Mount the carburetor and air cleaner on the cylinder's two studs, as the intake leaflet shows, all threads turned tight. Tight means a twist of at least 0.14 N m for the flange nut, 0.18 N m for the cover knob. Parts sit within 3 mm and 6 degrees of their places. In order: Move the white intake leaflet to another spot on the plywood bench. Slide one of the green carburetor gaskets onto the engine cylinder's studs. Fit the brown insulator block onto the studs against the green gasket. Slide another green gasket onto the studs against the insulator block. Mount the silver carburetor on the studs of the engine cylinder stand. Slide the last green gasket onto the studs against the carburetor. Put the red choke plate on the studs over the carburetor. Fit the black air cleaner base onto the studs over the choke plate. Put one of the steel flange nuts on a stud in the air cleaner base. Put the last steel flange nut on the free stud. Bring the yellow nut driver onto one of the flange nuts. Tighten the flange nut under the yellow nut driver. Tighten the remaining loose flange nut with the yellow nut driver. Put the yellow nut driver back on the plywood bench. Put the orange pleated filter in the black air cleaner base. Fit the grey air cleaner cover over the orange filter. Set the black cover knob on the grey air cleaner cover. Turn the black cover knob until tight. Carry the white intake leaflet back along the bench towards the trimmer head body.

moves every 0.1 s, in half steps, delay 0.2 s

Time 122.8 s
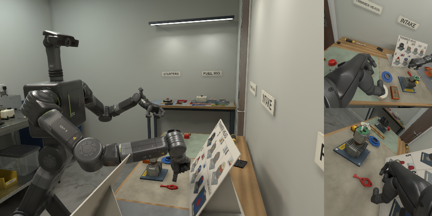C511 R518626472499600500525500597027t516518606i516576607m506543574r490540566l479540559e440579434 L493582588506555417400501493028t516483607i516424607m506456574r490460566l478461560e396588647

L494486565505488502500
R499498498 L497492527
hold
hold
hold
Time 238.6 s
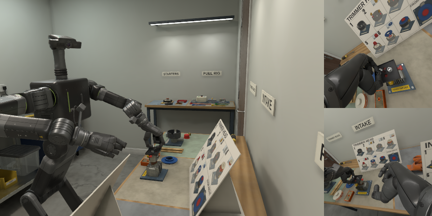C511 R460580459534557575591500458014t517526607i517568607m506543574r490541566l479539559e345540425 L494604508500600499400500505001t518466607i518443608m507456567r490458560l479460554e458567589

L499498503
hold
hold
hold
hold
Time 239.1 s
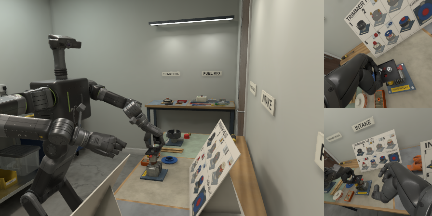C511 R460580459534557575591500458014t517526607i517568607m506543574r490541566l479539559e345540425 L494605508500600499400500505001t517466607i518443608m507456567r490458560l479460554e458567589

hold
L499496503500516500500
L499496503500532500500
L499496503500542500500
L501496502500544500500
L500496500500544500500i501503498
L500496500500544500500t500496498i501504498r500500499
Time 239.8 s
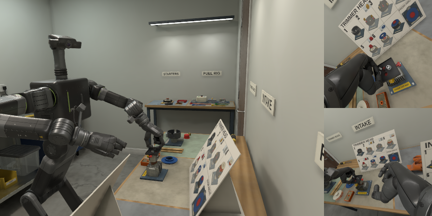C511 R460580460534557575591500458014t517526607i517568607m506543574r490541566l479539559e345540425 L494605508500600500404500528001t518466607i518443608m507456567r490458560l479460554e459567594

L500496500498544501500m500500499
L500496500498544501500t500495498m500500498r500500498l500499499
L498496501498544501500e507492526
L498496501500544500500m500500498l500499498
L498496501500544500500
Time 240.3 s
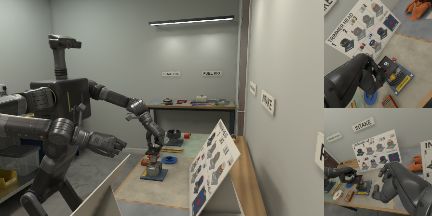C511 R460580460534557575591500458014t517526607i517568607m506543574r490541566l479539559e345540425 L495605508499600500420500560001t518466607i519443608m507456566r490458559l479459553e461567601

L500496500500542500500
L498496501497528499500
hold
Lr499499499
L499496503500500500500
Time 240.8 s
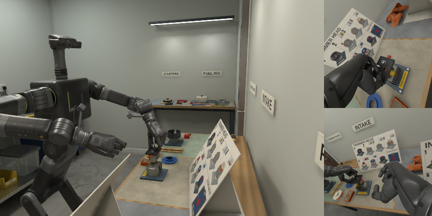C511 R460580460534557575591500458014t517526607i517568607m506543574r490541566l479539559e345540425 L495605508500600499439501579001t518465607i519443609m507456565r490458558l479459552e461566604

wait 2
R503466489495504503500 Lt500498499i500502499
R507436476489508504500 L499494503t500499500i500501500
R512408464483512507500 L499482503t500501500i500499500
R511408462484512509500 L499466503501500502500t500502500i500498500
R512402459484512509500 L500450512497498504500t500503500i500497500
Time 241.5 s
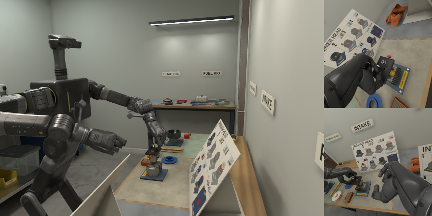C511 R461573456535561571590500456014t517526607i517568607m506543574r490541566l479539559e344539425 L495604508500600499439501579001t518466607i518443609m507456565r490458557l478459552e462566604

R512404459484512509500 L501446522494496510500t500506501i499492500m500500503r500501502l500501502
R513408461484512509500 L503452542485492518500t500507500i499491499m500500506r500501504l501502503
R512416468484510509500 L502462558479488525500t500504500m500501507l501502503
R506442481 L504476571475484530500t500502498m500500506r500500504l501502503
L504484573475484530500t500500499r500499503l500501503e491520580
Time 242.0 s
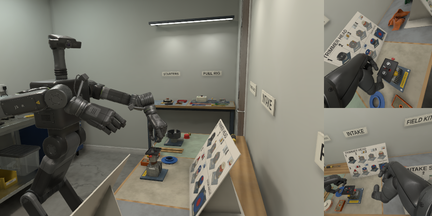C511 R464552445537572559585501447014t517526607i517568607m506543574r490541566l479539559e350535425 L495594512492599493436500577012t518473608i518435608m507456569r490459560l479460554e463564611

R498494501 L504488573472484529500r500500502l500500502
L501490572471484527500i500501500m500500501r500500502l500500502
L502490574471484527500
L502492579471482525500l500500502
L503490580470482524500r500501501
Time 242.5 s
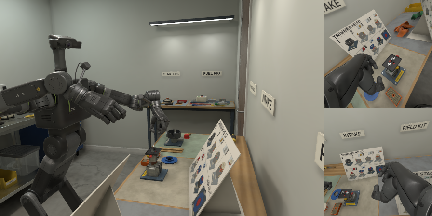C511 R465547443536574557584500446014t517526607i517568607m506543574r490541566l479539559e351534425 L495590528473591470427500568013t518473606i517433608m507456574r490459564l478461558e459570630

L503492585470480524500
L502490590471480523500r500501501
L500490596470478521500
L500488605471476518500
L500488612472474515500
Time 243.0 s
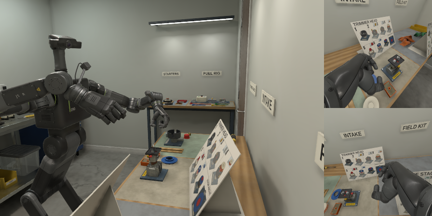C511 R465547444536574557584500446014t517526607i517568607m506543574r490541566l479539559e351534425 L496588546463575445417500555013t518473606i518434608m507456574r490460566l478461560e449576650

L499486619475474513500e423488601
L498486625478472510500
L498484625485472506500
L497482623490472503500
L497482623496470502500
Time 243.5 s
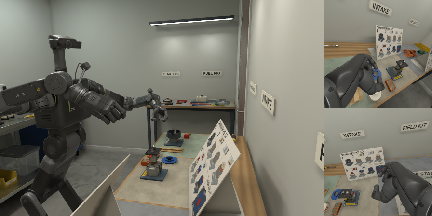C511 R465547444536574557584500446014t517526607i517568607m506543574r490541566l479539559e351534425 L497584572471557423407500535013t518473606i518434608m507456574r490460566l478461560e430573674

L498482622500470500500
L498482617504472500500
L499482606504474500500
L499488569504484500500
hold
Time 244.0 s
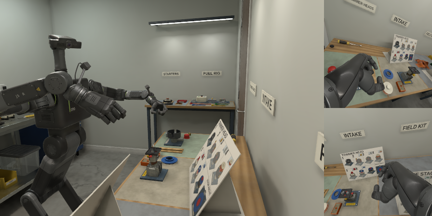C511 R465547444536574557584500446014t517526607i517568607m506543574r490541566l479539559e351534425 L497580600490556418401500512013t518473606i518434608m507456574r490460566l478461560e413552690

L500500504
hold
hold
hold
hold
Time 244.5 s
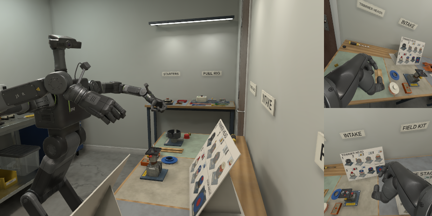C511 R465547444536574557584500446014t517526607i517568608m506543574r490541566l479539559e351534425 L497579606494557418400500507013t518473606i518434608m507456574r490460566l478461560e411546692

hold
R502500499 L501500497
hold
hold
hold
hold
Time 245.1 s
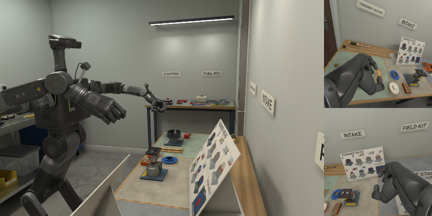C511 R465547444536574557584500446014t517526607i517568607m506543574r490541566l479539559e351534425 L497580606494557418400500507013t518473606i518434608m507456574r490460566l478461560e411547692

Rt500499501i499501502m500500501
Rt501494509i499509511m499501512r500500503l500499501
Rt500481516i500523517m498511532r499501525l501497513
Rt500470516i501529514m498540547r497526551l499509538
Rt500470508i504524506m498559538r497559551l494540547
Rt498479501i504513501m500552519r499559530l491561531
Rt498490498i503507499m501525502r500543506l494553507
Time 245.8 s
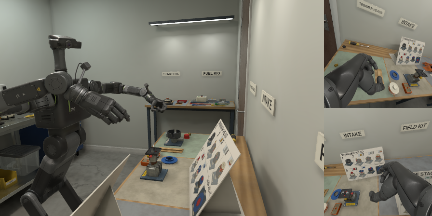C511 R465547444536574557584500446075t517498625i518598625m504577622r488562616l478547597e351534425 L497580606494557418400500507013t518473606i518434608m507456574r490460566l478461560e411547692

Rt498496499i502504499m500510499r501516498
Rr500508499l501511495
Rl500506497 B501502502
Rm500501500l500504498 B506506509
Rl500502499 B512513518
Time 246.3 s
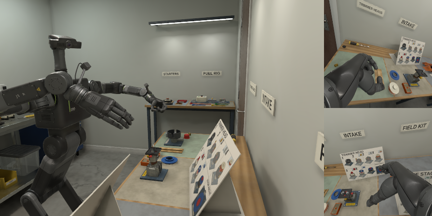C511 R465547444536574557584500446096t515488623i521606624m504606625r488606622l472602603e351534425 L497580606494557418400500507013t518473606i518434608m507456574r490460566l478461560e411547692

B519521529
B525529538
B531536547
B536542554
B540547561
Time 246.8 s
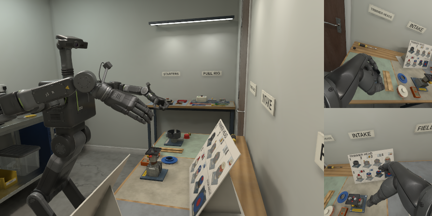C511 R490547464530574560589500455096t515488623i521606624m504606625r488607622l472604602e379534433 L504580629503558418400500496013t518473606i518434608m507456574r490460566l478461560e410548704

B542551567
B544554570
B546556573
B547557574
B546557573
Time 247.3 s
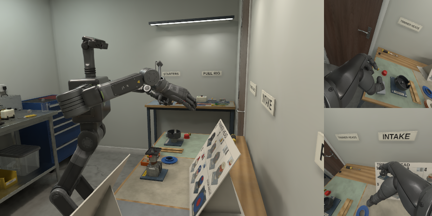C511 R540548523513574566598500480096t515488623i521606624m504606625r488607622l472604602e435534460 L511580686524558422404500471013t518473606i518434608m507456574r490460566l478461560e401547732

B545555571
B542552568
B540549564
B536544557
B532538550
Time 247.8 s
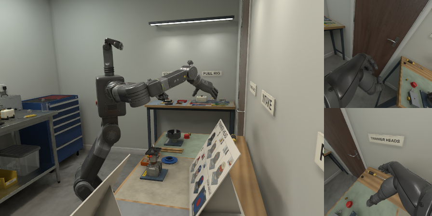C511 R571548588497574567600500504096t515488623i521606624m504606625r488607622l472604602e485534502 L504580739542557430414500448013t518473606i518434608m507456574r490460566l478461560e385547757

B527532543
B522524533
B516517523
B509510513
hold
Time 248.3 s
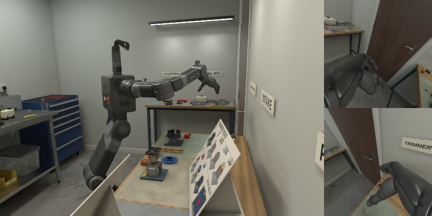C511 R580547623489574566599500516096t515488623i521606624m504606625r488607622l472604602e508534531 L495580765550557435421500438013t518473606i518434608m507456574r490460566l478461560e374547770

hold
hold
hold
hold
hold
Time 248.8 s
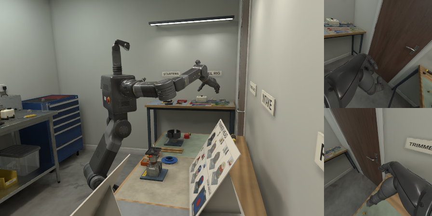C511 R580547624489574566599500517096t515488623i521606624m504606625r488607622l472604602e509534533 L494579765551557436422500438013t518473606i518434608m507456574r490460566l478461560e373547770

hold
hold
hold
R519532489490506499500t500502501i500498501m500497501r500498500l500499501
R540568482480512497500t500507501i500493501m500492500r500492500l500495503
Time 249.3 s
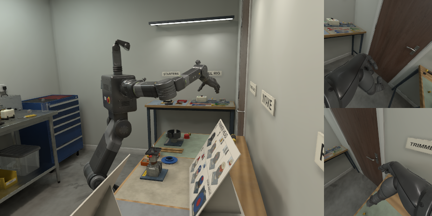C511 R580547624488574566599500517096t515488623i521606624m504606625r488607622l472604602e509534533 L494580766551557436422500438013t518473606i518434608m507456574r490460566l478461560e373547770

R558596477471518498500t500512501i500489501m500488500r500489500l500492504
R562600475470518496500t500514501i500487500m500489500r500489500l500492504
R564602476469518497500i500488500m500488500r500489500l501492504
R563604474470520498500i500488500m500488500r500489500l501493503
R562602475470520498500i500488500m500488500r500489500l501490502e537500539
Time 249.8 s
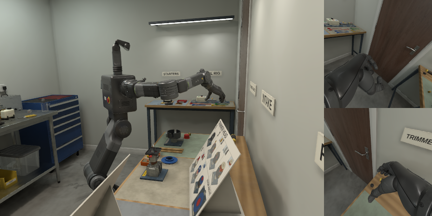C511 R593568619497586551600500505074t515502626i521590625m504592625r488593622l472595607e514535537 L494580766551557436422500438013t518473606i518434608m507456574r490460566l478461560e373547770

R561602474468520499500t500501498i500495500m500494500r500489500l500489501e540498544
R562602475469518501500t500507499i500495500m500495500r500495500l500496500
R562604475469518501500t500510500m500496500r500496500l499497500
R564604476470520503500t499500500i500498500m500499500l500498500
R563602477470520503500t500504500i500496500m500497500l500497500
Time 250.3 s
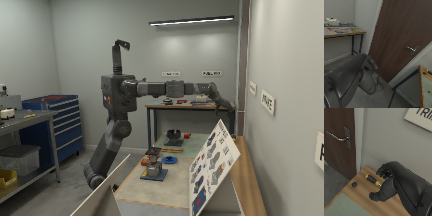C511 R608593612502596528599501490055t515510624i521579625m504579625r488580622l473583609e524536548 L494580766551557436422500438013t518473606i518434608m507456574r490460566l478461560e373547770

R558600482472518504500t500504500i500499500m500499500
R551596486474516503500t500504500e543534586
R538580498483510502500e531532574
R522562506491506500500t500502500i500501500e522526556
R509536509
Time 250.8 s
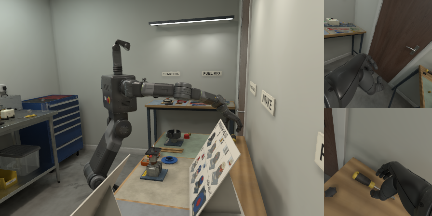C511 R621617607501600507597500476049t515514625i521577625m504578625r488579622l473580609e534543567 L494580766551557436422500438013t518473606i518434608m507456574r490460566l478461560e373547770

hold
hold
R497496499500500500500
hold
R498506505
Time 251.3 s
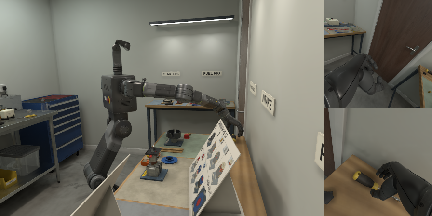C511 R622621608501600505597500475047t515516625i521578625m504578625r488579622l473580609e536545571 L494580766551557436422500438013t518473606i518434608m507456574r490460566l478461560e373547770

R501520515
R502530520
R503532519498498501500
R502528512
R501522506
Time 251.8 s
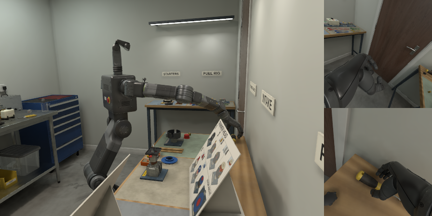C511 R623626611501600505597500476047t515516625i521578625m504578625r488579622l473580609e537548575 L494580766551557436422500438013t518473606i518434608m507456574r490460566l478461560e373547770

R498514501
hold
hold
hold
Rt500506500i500494500m500494500r500494500l500495500
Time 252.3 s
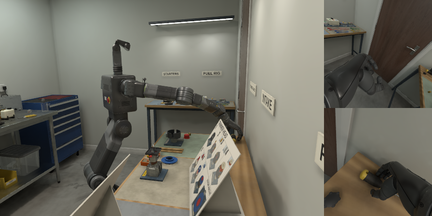C511 R623630612501600505597501476047t515516625i521578625m504578625r488579622l473580609e537550577 L494580766551557436422500438013t518473606i518434608m507456574r490460566l478461560e373547770

Rt500511500i500489500m500489500r500488500l500490500
Rt500512500i500488500m500488500r500487499l500489500
Rt500512500i500487500m500487500r500487499l500489500
Rt500505500i500494500m500494500r500494500l500489500
Rt500508498i499496499m500499499r500496500l500494500
Rt502525491i499490496m500497497
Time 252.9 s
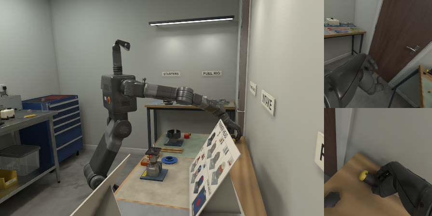C511 R623629612501600505597500476027t515523626i521566626m504564626r488563622l472565610e537550577 L494580766551557436422500438013t518473606i518434608m507456574r490460566l478461560e373547770

Rt504538484i499483493m500493496r500496498
Rt504539482i499479492m501490496r500495498
Rt504538483i499476491m501488495r500494498l500499500
hold
Ri500475491
